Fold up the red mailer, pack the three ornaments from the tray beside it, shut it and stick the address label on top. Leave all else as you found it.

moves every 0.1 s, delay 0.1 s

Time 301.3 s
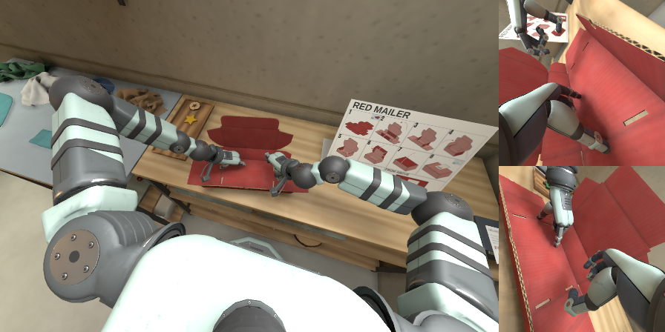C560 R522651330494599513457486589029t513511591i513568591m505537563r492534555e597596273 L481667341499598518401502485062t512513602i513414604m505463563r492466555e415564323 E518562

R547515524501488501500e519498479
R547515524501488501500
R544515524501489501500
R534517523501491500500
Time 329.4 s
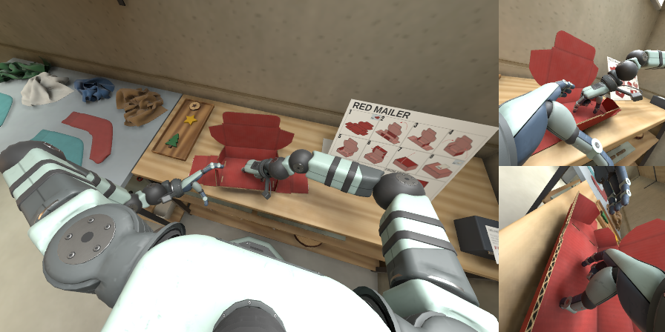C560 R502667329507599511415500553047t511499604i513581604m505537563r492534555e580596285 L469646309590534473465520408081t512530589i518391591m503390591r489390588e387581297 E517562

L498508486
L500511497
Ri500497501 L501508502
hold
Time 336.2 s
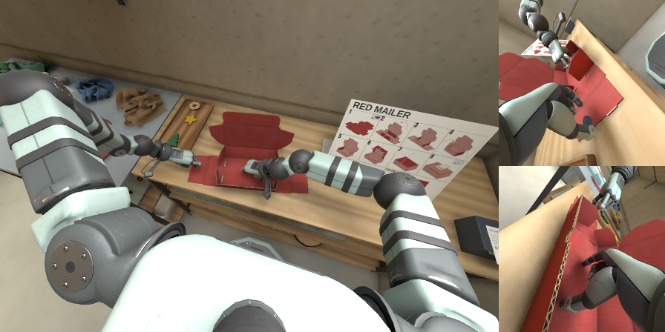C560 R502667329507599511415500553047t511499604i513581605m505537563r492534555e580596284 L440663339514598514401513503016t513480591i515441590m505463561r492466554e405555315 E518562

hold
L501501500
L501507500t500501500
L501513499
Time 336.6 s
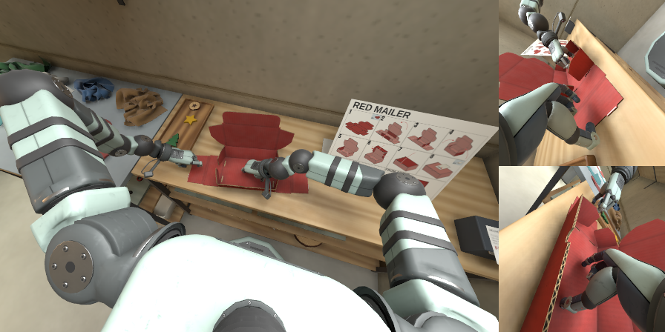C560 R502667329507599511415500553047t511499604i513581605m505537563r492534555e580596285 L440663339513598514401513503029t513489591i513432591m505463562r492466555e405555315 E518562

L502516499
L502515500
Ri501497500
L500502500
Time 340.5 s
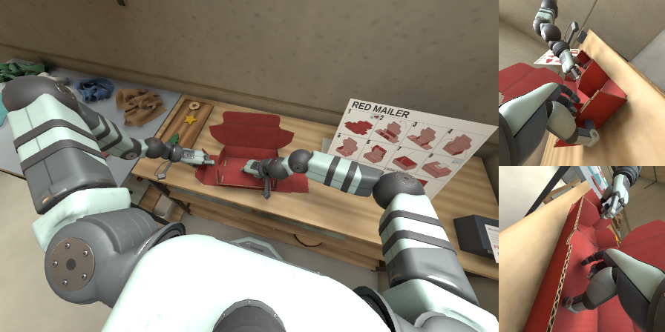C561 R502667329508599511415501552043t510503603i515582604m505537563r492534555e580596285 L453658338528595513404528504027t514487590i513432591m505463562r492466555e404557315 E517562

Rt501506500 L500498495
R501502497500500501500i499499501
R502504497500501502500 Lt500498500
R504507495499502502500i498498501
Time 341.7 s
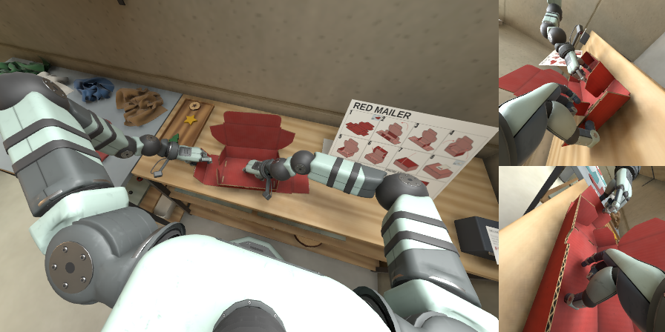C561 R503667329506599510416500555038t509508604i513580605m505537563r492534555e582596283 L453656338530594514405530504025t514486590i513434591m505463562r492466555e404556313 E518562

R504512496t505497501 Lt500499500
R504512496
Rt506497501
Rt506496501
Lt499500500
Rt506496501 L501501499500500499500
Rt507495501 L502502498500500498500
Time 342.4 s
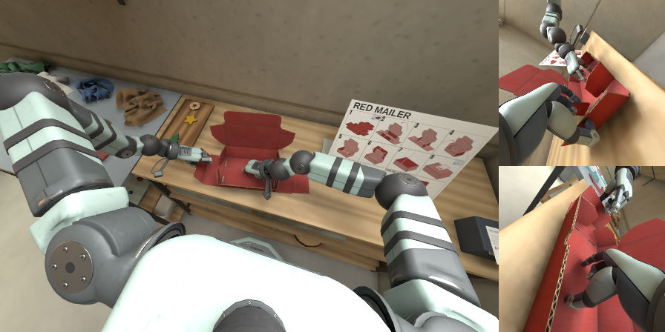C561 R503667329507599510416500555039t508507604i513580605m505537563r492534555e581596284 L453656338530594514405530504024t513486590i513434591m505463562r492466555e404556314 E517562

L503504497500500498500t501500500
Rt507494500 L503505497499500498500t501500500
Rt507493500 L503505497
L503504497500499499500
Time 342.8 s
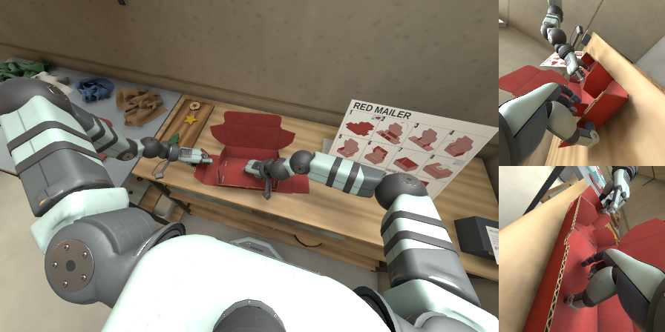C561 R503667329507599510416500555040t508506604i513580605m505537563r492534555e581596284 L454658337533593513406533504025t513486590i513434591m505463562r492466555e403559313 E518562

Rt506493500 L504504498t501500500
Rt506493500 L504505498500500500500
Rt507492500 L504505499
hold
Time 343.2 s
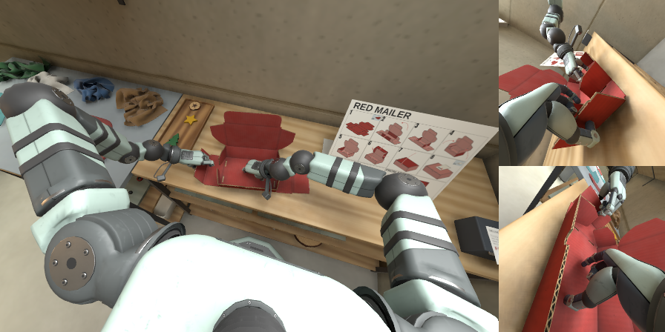C561 R503667329507599510416500555040t508506604i513580605m505537563r492534555e582596284 L455660336534593513406534503025t514486590i513434591m505463562r492466555e403561314 E518562

hold
hold
Rt507492500 L506495499
Rt507491500 L511490498
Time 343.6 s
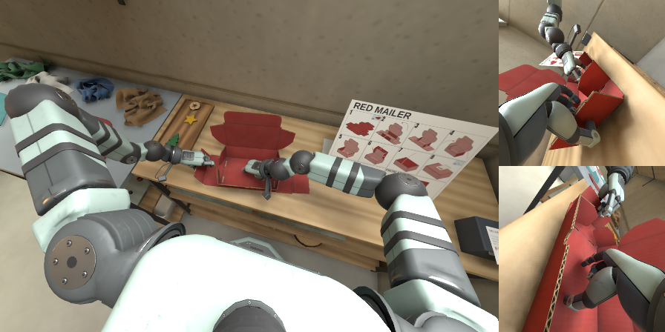C561 R503667329506599510416500555040t509506603i513580605m505537563r492534555e582596284 L455661336534593513406534503025t514486590i513434591m505463562r492466555e404561314 E517562

L513485498500500497500
Rt507491500 L513482498500500493500
L515481497500500491500
Rt508493500 L517482497500500490500t500499499
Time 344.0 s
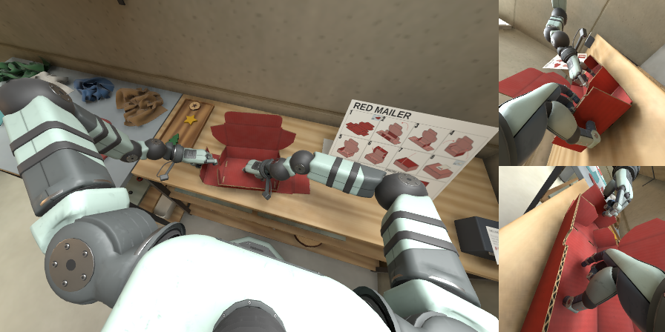C561 R503667329506599510416500555043t509503603i513580605m505537563r492534555e581596283 L459655335538592513407538503026t514488591i513434591m505463562r492466556e403559313 E517562

Rt508493500 L519484497500500491500
Ri500501499 L520486497499500492500t500497498
Rt509494500 L520489497499500492500t501498498
L520491497500500493500
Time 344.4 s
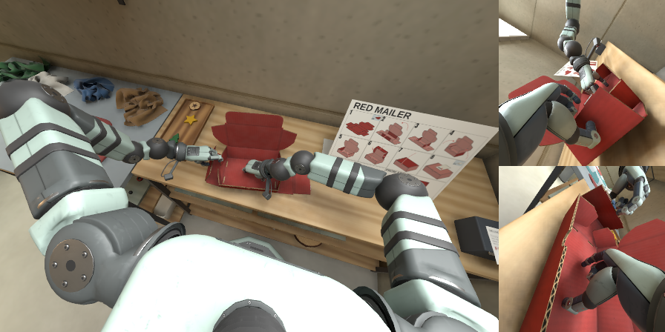C561 R503667329506599511416499554045t509501603i513580605m505537563r492534555e582596283 L467648335549586513413549503026t514487590i513434591m505463562r492466555e402559313 E518562

L518494497500500494500t502499499
Ri500500501 L513495497500500495500t502500500
Rt509494500 L495495500500500498500
Rt510494500 L476495503500500501500
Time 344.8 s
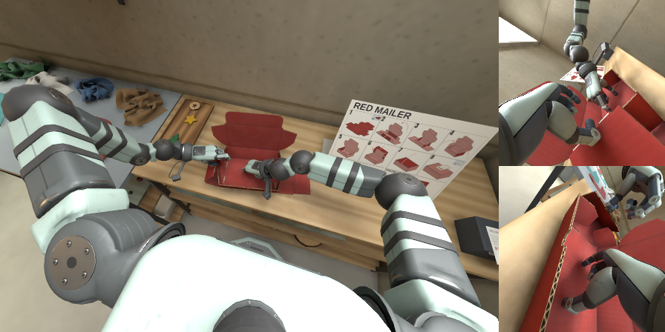C561 R503667329507599510416500555045t509501603i513581604m505537563r492534555e581596283 L474645333557581512418557503024t516485589i513434591m505463562r492466555e403562313 E518562

L461495504500500503500t499501501
L453494504500500504500t498501501
L449495505501500505500t497501501
Rt510494500i500500499 L449497506500500506500
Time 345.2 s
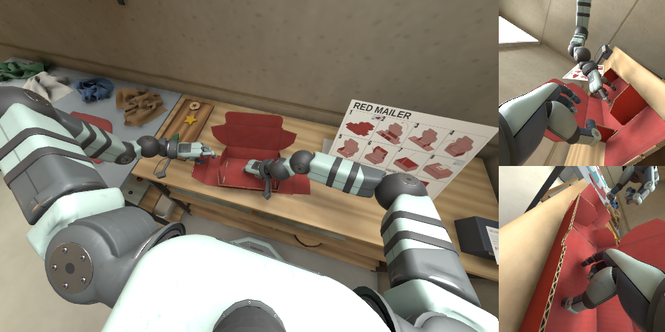C561 R503667329507599511416500554045t509501603i512581605m505537563r492534555e581596283 L459643335554583512416554503025t516486590i513434591m505463562r492466555e397558308 E517562

L454499505500500505500t498500500
Rt511494500 L462499504500500504500
L478499501500500503500
hold
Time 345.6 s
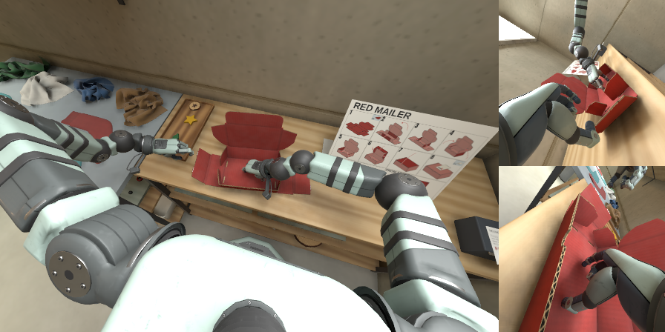C561 R503667329507599510416500554045t509501603i513581604m505537563r492534555e582596283 L439643338548587513413548503025t513487590i513434591m505463562r492466555e392556302 E517562

Ri500500501
hold
hold
hold
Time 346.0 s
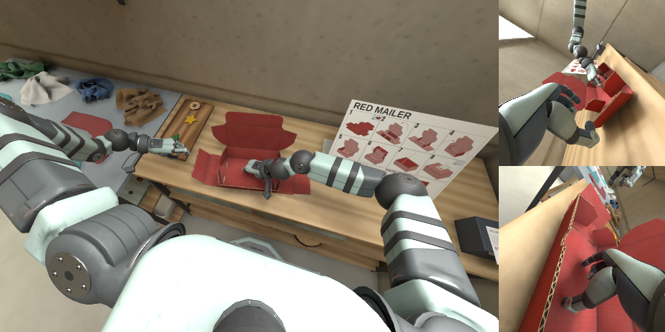C561 R503667329507599510416500554045t510501604i512581605m505537563r492534555e581596283 L437643338547587512412547503025t513487590i513434591m505463562r492466555e392556302 E517562

Rt510495500
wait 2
R505498494
R505484494 L501499499
R503469498t504497500e508488500
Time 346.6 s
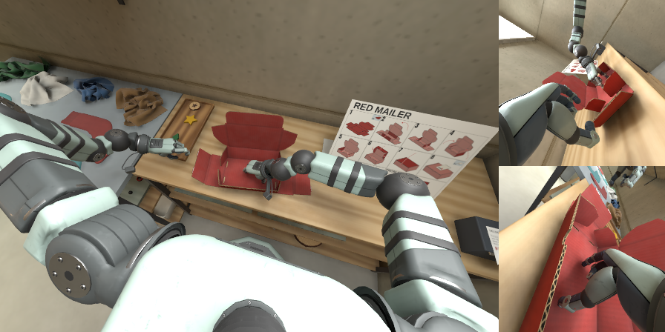C561 R504666328507599509416501554049t517498604i512581605m505537563r492534555e582595283 L437643338547587512412547503025t513487590i513434591m505463562r492466555e392556302 E518562

R502460498t496500500
R504456495499501503500t494501500
R507455494498503505500
R511470492495506510500t497501500e520494489
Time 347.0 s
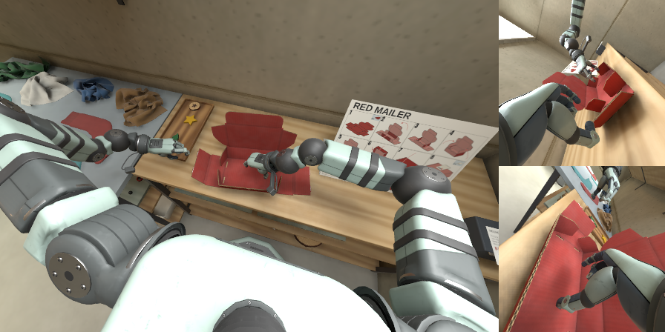C561 R505649327503600509417498556049t515497604i512581605m505537563r492534555e586588283 L437643338547587512412547503025t513487590i513434591m505463562r492466555e392556301 E517562

R511486490493507514500
R512497488492508516500
R511498488492508516500
R510498488492508517500
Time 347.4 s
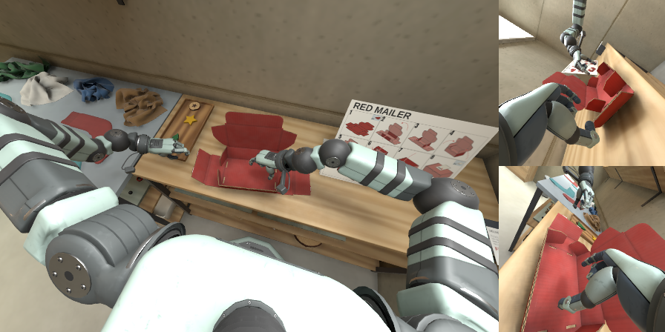C561 R509643322484599500425487565049t513498604i512581605m505537563r492534555e595588277 L437643338547587512412547503025t513487590i513434591m505463562r492466555e392556301 E517562

R510498489492508517500
R510499489492508516500
R511498488492509517500
R511498488492509517500
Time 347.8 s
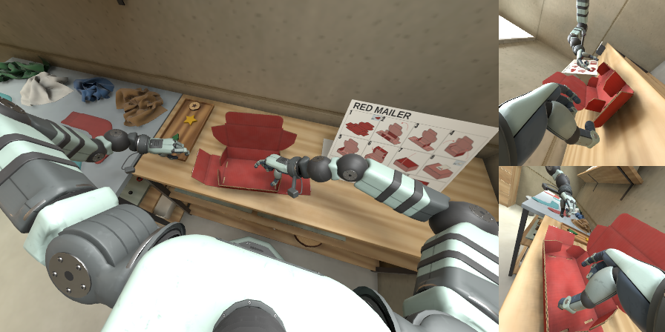C561 R512642318460592493437479575049t513498604i512581605m505537563r492534555e603594266 L437643338547587512412547503025t513487590i513434591m505463562r492466555e392556301 E517562

R511499488492508517500
R510499488492508516500
R510499488492508516500e509513471
R510499488492508517500
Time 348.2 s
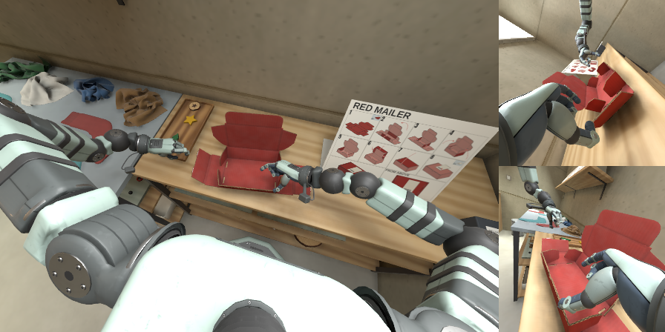C561 R515642313439578490453475585049t513498604i512581605m505537563r492534555e609598254 L437643338547587512412547503025t513487590i513434591m505463562r492466555e391556302 E517562

R510500488493509517500
R510499488493509517500
R510499488492508517500
R510500488492508516500
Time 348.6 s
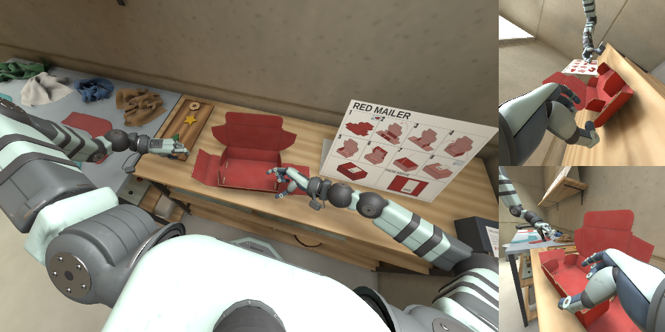C561 R519641309420560491471475592049t513498604i512581605m505537563r492534555e612603242 L437643338547587512412547503025t513487590i513434591m505463562r492466555e391556302 E517562

R509500487492508516500
R509500487492508517500
R509500488493508516500
R506500492496505510500
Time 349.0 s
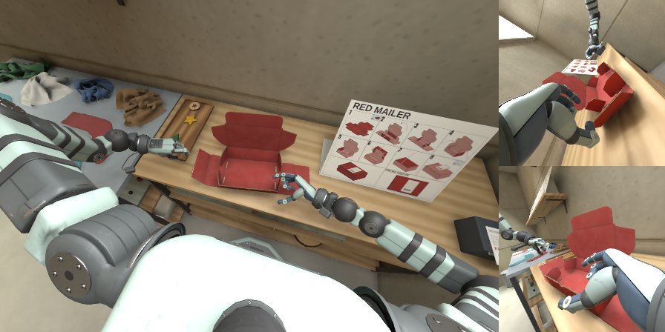C561 R522640304408538496488481597049t513498604i512581605m505537563r492534555e613605232 L437643338547587512412547503025t513487590i513434591m505463562r492466555e391556302 E517562

hold
hold
hold
hold
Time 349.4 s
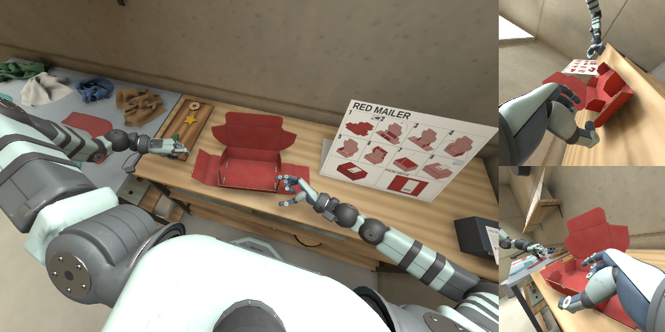C561 R523640303405532498492482598049t513498604i512581605m505537563r492534555e613606229 L437643338547587512412547503025t513487590i513434591m505463562r492466555e391556302 E517562

hold
R501498497
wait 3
Ri500501499
Rt500493499i501508497m499502509r500500504
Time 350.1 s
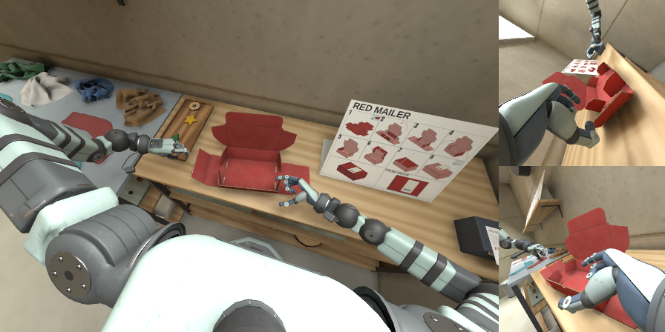C561 R523640302405533498492482598049t513498604i512581605m505537563r492534555e613606229 L437643338547587512412547503025t513487590i513434591m505463562r492466555e391556302 E517562

Rt498483495i503519492m498520528r499506522
Rt499476489i504524489m498552533r497536541
Rt500478487i504522488m499564521r494566532
Rt501486489m500557501r496566513
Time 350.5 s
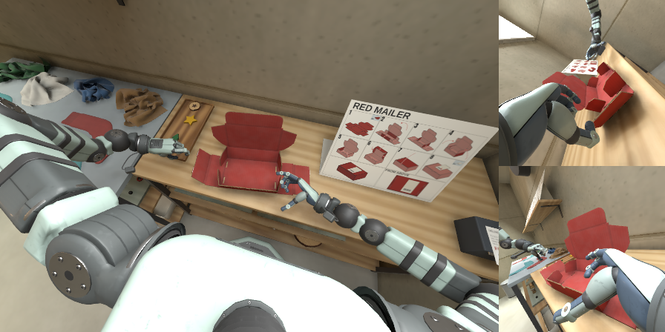C561 R523640302405533498492482598081t512478598i516601596m503567596r488549589e613606229 L437643338547587512412547503025t513487590i513434591m505463562r492466555e391556302 E517562

Rr500547492
Rr503520491
Rr503509495
R500501504t500500501i500499500m499500500r502503499
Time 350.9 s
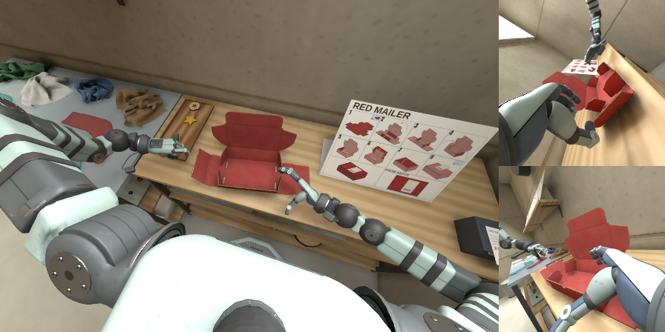C561 R523640302405532498492482598081t512469589i517610590m504610591r488609589e613606229 L437643338547587512412547503025t513487590i513434591m505463562r492466555e391556302 E517562

R500505514m500499501
R499508524501499500500
R499510530e488513522
R499511533501499499500t499500500e486513524
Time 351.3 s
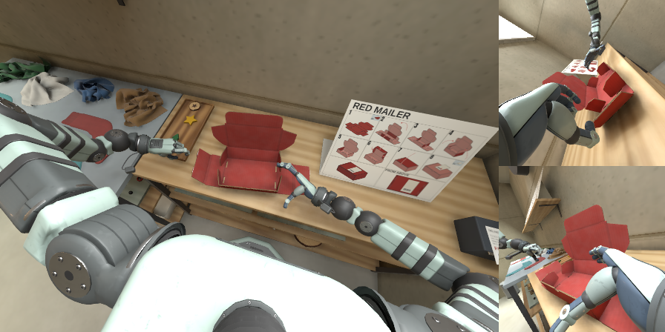C561 R523642310405532497491482598081t512469590i517609590m503609592r489610589e612608233 L437643338547587512412547503025t513487590i513434591m505463562r492466555e391556302 E517562

R499511533502499499500
R499510530
R500510522
R500510515501500500500
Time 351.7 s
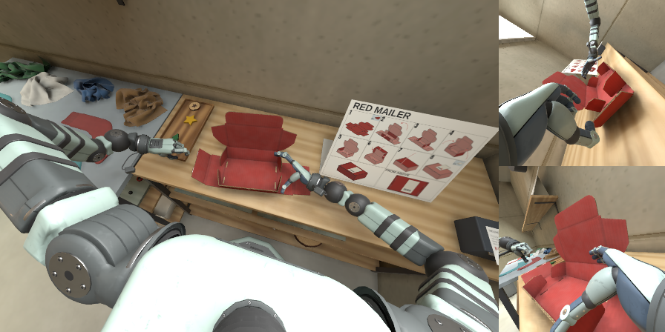C561 R522647323406533497489480597081t512469590i517609590m503609592r489610589e606612243 L437643338547587512412547503025t513487590i513434591m505463562r492466555e391556301 E517562

R501511508
R501513502502500500500
R501514498503500500500
R500511494503500500500
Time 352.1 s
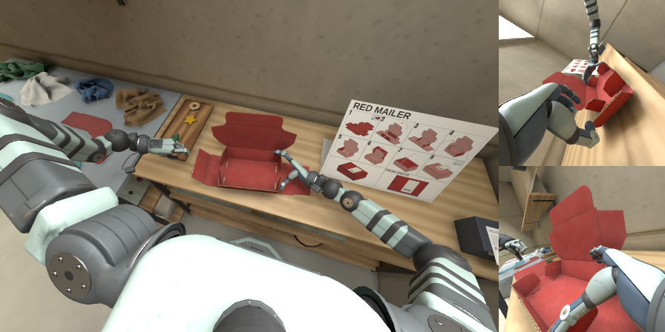C561 R523652326406533497489478597081t512469590i517609590m503609592r489610589e602614247 L437643338547587512412547503025t513487590i513434591m505463562r492466555e391556301 E518562

R500505492
R499502491r500499500
R499502491
R500502492
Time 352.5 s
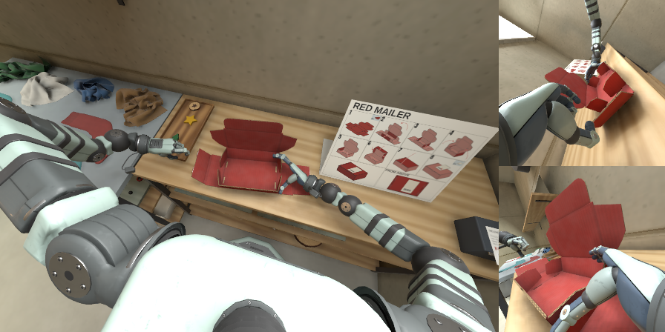C561 R522655324406534498489476596081t512469590i517609590m503609592r490611588e602616246 L437643338547587512412547503025t513487590i513434591m505463562r492466555e391556302 E517562

Rr499499500
hold
Rr498499501
hold
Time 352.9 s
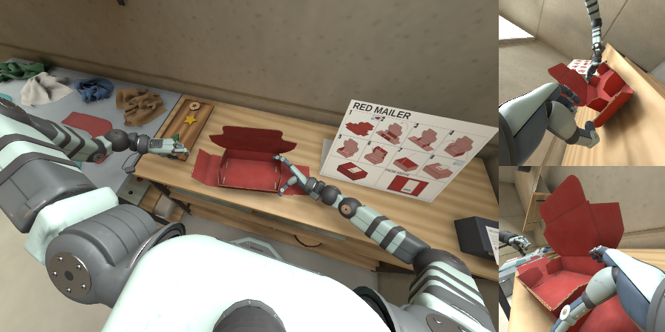C561 R522655322406534498489476596081t512469590i517609590m503609592r490610588e602616245 L437643338547587512412547503025t513487590i513434591m505463562r492466555e391556302 E517562

hold
R500502500r498499501
R500503500
R501503500r497499501
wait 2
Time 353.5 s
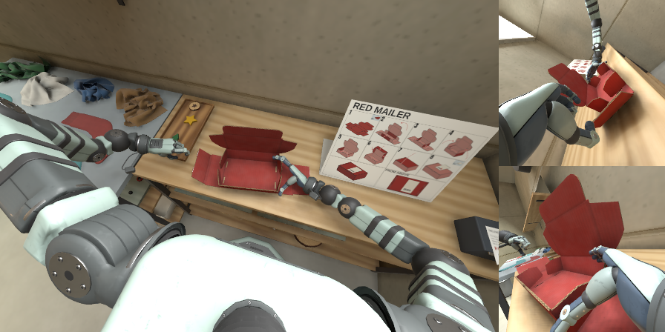C561 R522656323406534498489475596081t512469590i517609590m503609592r491610588e602616245 L437643338547587512412547503025t513487590i513434591m505463562r492466555e391556302 E517562

Rr495498501
hold
Lt500501503i499498504
Lt501507510i499490511
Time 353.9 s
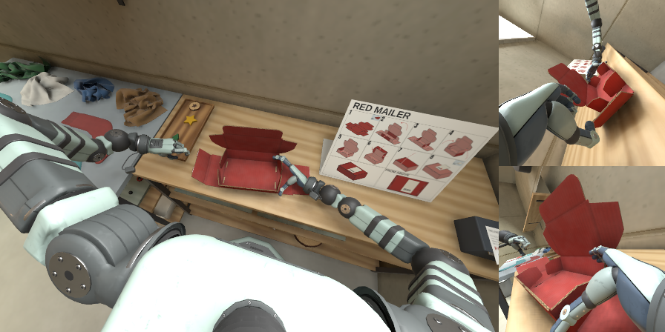C561 R522656323406534498489475596081t512469590i517609590m503609592r491610588e602616245 L437643338547587512412547503025t513487590i513434591m505463562r492466555e391556302 E517562

Rr495499501 Lt501516513i499482512
Rr494499502 Lt500521510i500480508
Lt501516504i501488502
Lt499508500i501495500
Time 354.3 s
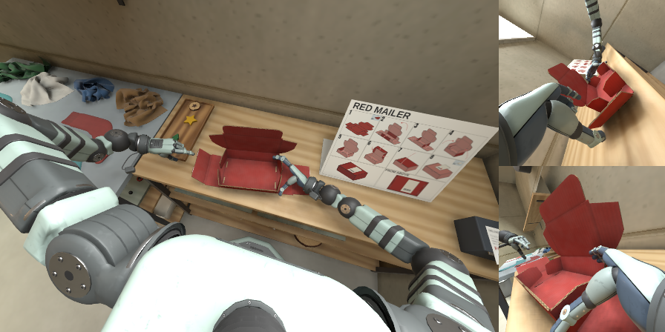C561 R522656323406534498489475596081t512469590i517609590m503609592r490610588e602616245 L437643338547587512412547503054t514504604i512413604m505463562r492466555e391556302 E517562

Lt499504499
hold
Rr494498501
hold
Li500502501
R500503500 L499505500499501504500t500496501i500509501
R501504501 L496515502498503510500t500493501i500512501
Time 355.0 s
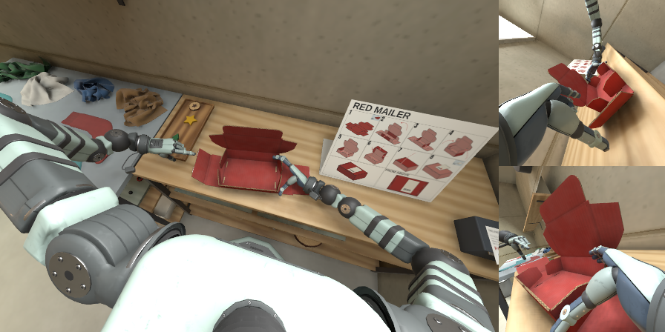C561 R522656323406534498489474596081t512469590i517609590m503609592r490610589e602616246 L437643338547587512412547503061t513511603i513412604m505463562r492466555e392556302 E517562

R501504501 L495523504497504515500t500490501i500512501
R501504501r494499501 L494526504497504516500t500489500i500505500
R501504500 L493525504497504517500t500495500i500504500
L493525503497504517500t500495500i500502500
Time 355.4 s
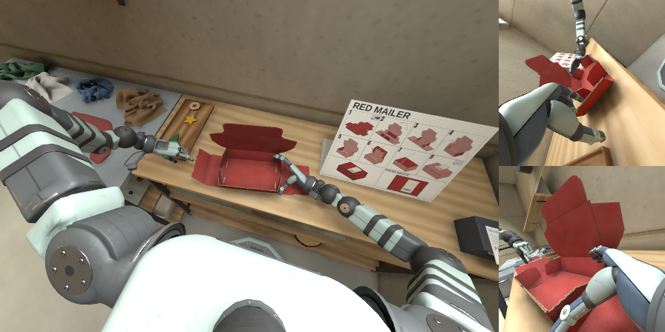C561 R522656324406534499489474596081t512469590i517609590m503609592r490610588e601616246 L433653340528596506404528507042t513499604i513425605m505463562r492466555e398556309 E517562

L494525503497504517500t500495500i500504500
L495526503497504517500t500489500i500509500m500500498r500500498
Rr493498502 L505521502497503513500t499500500i499500500m499500500r500501500
L519512499498502508500t500501500i500497500m500500501e521499512
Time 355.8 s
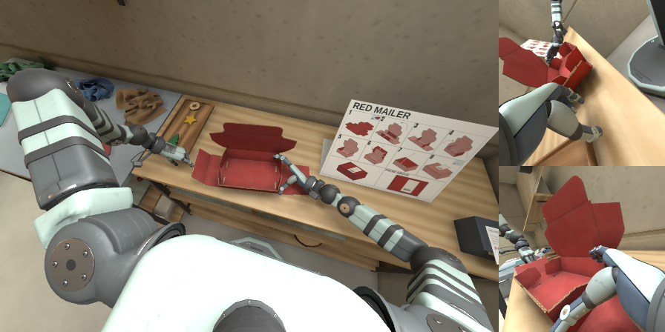C561 R522656324406534499489474596081t512469590i517609590m503609592r490611588e602616246 L430664341505600501401505512032t513492604i513431605m505463561r492466555e408556317 E518562

Rr493497502 L528504496m500500501r500500501
L531499495
L528499496
Rr492497502 L524499497
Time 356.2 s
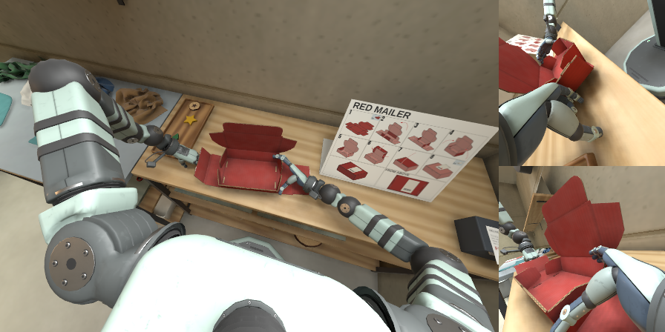C561 R522655324406534499489474596081t512469590i517609590m503609592r490610588e602616246 L441666340500600500401500513037t513494604i513427605m505464562r492466555e416555321 E517562

L518498497499500495500
L514495498499500488500
L510493498498500482500i500497500
Rt500501500 L508492498498500480500
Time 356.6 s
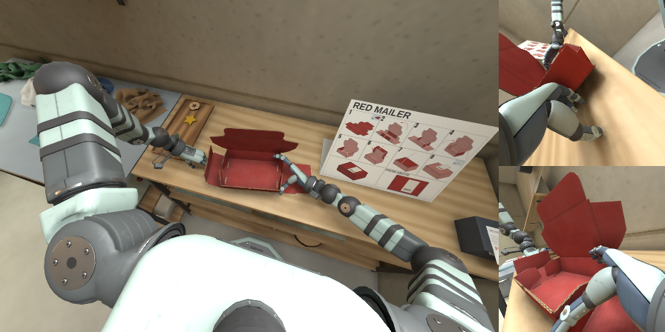C561 R522656324406534498489474596081t511469590i517609590m503609592r489610588e601616246 L448665339511599499401511513036t513495604i513429606m505463562r492466555e416556321 E517562

Rr494497502 L508491499498500481500i500496499
L510490498498500483500i500496499
Rt501501499r495497502 L511487498498500486500
Rt502501500 L510483498499500489500i500496500
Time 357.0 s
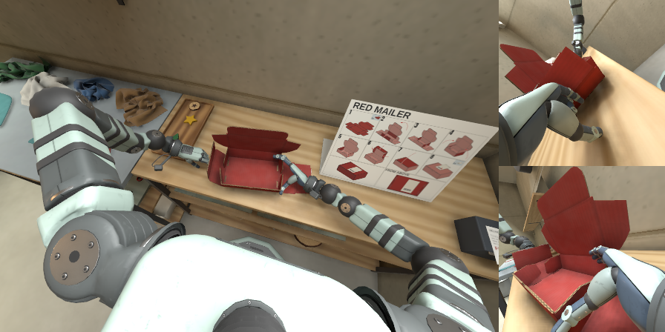C561 R523656324406534498489474596081t511470590i517609590m503609592r489610589e602616246 L453661338537593495408537512037t513495604i513427605m505463562r492466555e407566317 E518562

L510478498499500491500
Rt502501501r495498501 L510474498499500492500
Rt502501501 L513474498499500492500
Rr496499501 L517477497499500492500
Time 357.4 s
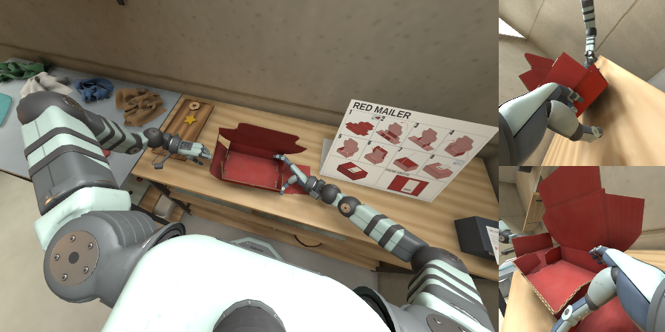C561 R523656324406534498489474596081t512469589i517609590m503609592r487609589e602616246 L457651338549587493414549511038t513495604i512425605m505463562r492466555e403566314 E517562

Rt502501501 L522485496499500492500i500499500
Rt503501502 L526495495499500492500
Rr499499501 L527505495499500492500
L526513495500500493500
